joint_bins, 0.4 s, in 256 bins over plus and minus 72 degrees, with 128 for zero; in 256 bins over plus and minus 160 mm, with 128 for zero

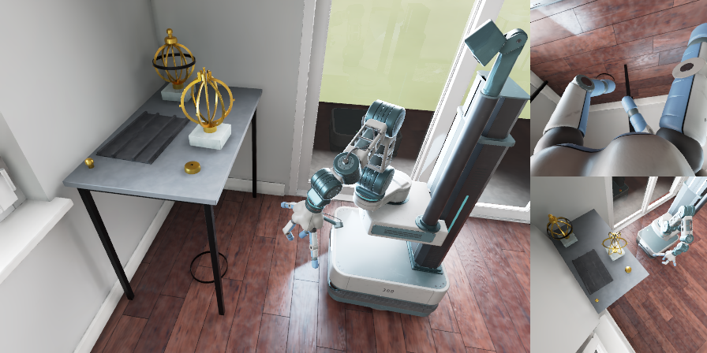R joints -48 -12 5 118 23 50 8, 420 367 619, 26 -5 -97, 80 56 18, 24, tips 0 -21 158, 124 0 138, 0 21 158, -124 0 138. Torso joints 222. Base. Camera 400 1114 1457, 14 -77 -62, -98 -19 2

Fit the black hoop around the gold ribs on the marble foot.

128 128 127 127 129 129 127 38 128 128 128 128 128 128 128 128 128 128 128 128 99 128 128 128
